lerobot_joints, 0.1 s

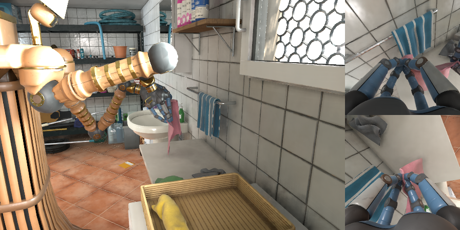R joints 25 108 -94 121 77 -84 6, 625 11 251, 44 -5 -90, -4 100 -8, 2, tips 0 -10 181, 14 3 180, 2 11 181, -10 -2 184. L joints 61 33 -63 144 29 -76 131, 681 177 333, 89 -35 -29, -22 -89 39, 1, tips 0 12 178, 8 1 178, 0 -9 176, -12 -3 178. Torso joints 277. Base. Camera 252 -1242 611, 29 92 -25, 95 -30 -1
{"right_j1.pos": 24.6, "right_j2.pos": 107.7, "right_j3.pos": -94.4, "right_j4.pos": 121.1, "right_j5.pos": 76.9, "right_j6.pos": -83.6, "right_j7.pos": 5.8, "right_grip.pos": 1, "right_thumb_x.pos": 0.0, "right_thumb_y.pos": -10.0, "right_thumb_z.pos": 180.7, "right_index_x.pos": 13.5, "right_index_y.pos": 3.3, "right_index_z.pos": 180.5, "right_middle_x.pos": 2.3, "right_middle_y.pos": 11.5, "right_middle_z.pos": 181.0, "right_ring_x.pos": -9.9, "right_ring_y.pos": -1.7, "right_ring_z.pos": 183.7, "left_j1.pos": 60.8, "left_j2.pos": 32.7, "left_j3.pos": -63.0, "left_j4.pos": 143.6, "left_j5.pos": 29.0, "left_j6.pos": -76.0, "left_j7.pos": 130.6, "left_grip.pos": 1, "left_thumb_x.pos": 0.0, "left_thumb_y.pos": 11.7, "left_thumb_z.pos": 178.3, "left_index_x.pos": 8.4, "left_index_y.pos": 0.9, "left_index_z.pos": 178.1, "left_middle_x.pos": -0.1, "left_middle_y.pos": -9.3, "left_middle_z.pos": 176.4, "left_ring_x.pos": -12.3, "left_ring_y.pos": -2.9, "left_ring_z.pos": 178.4, "t1.pos": 277.4, "forward.pos": 0.0, "left.pos": 0.0, "turn_left.pos": 0.0}

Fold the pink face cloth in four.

{"right_j1.pos": 25.7, "right_j2.pos": 107.2, "right_j3.pos": -92.4, "right_j4.pos": 117.7, "right_j5.pos": 82.5, "right_j6.pos": -84.6, "right_j7.pos": -4.9, "right_grip.pos": 0, "right_thumb_x.pos": 0.0, "right_thumb_y.pos": 12.7, "right_thumb_z.pos": 166.5, "right_index_x.pos": -17.8, "right_index_y.pos": 0.5, "right_index_z.pos": 159.7, "right_middle_x.pos": 0.3, "right_middle_y.pos": -20.2, "right_middle_z.pos": 159.7, "right_ring_x.pos": 26.1, "right_ring_y.pos": 0.3, "right_ring_z.pos": 161.3, "left_j1.pos": 57.8, "left_j2.pos": 35.1, "left_j3.pos": -60.8, "left_j4.pos": 141.9, "left_j5.pos": 30.3, "left_j6.pos": -80.8, "left_j7.pos": 135.7, "left_grip.pos": 0, "left_thumb_x.pos": 0.0, "left_thumb_y.pos": -5.8, "left_thumb_z.pos": 167.1, "left_index_x.pos": -15.8, "left_index_y.pos": -0.2, "left_index_z.pos": 161.1, "left_middle_x.pos": -0.4, "left_middle_y.pos": 12.5, "left_middle_z.pos": 161.8, "left_ring_x.pos": 13.1, "left_ring_y.pos": 0.2, "left_ring_z.pos": 161.4, "t1.pos": 277.8, "forward.pos": 0.1, "left.pos": 0.2, "turn_left.pos": 0.0}
